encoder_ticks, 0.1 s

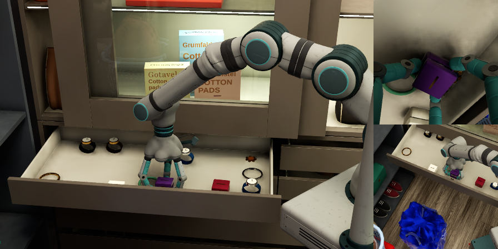R joints -24 50 17 64 8 52 -116, 621 232 26, -9 9 -99, -70 70 12, 54, tips 0 -36 177, 32 17 177, -32 18 177. Camera -565 1025 1017, 71 -53 -48, -60 -80 -1
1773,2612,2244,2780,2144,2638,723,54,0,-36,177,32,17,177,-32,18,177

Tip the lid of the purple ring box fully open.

1767,2606,2249,2788,2147,2630,727,39,0,-11,165,-3,-2,157,1,0,157
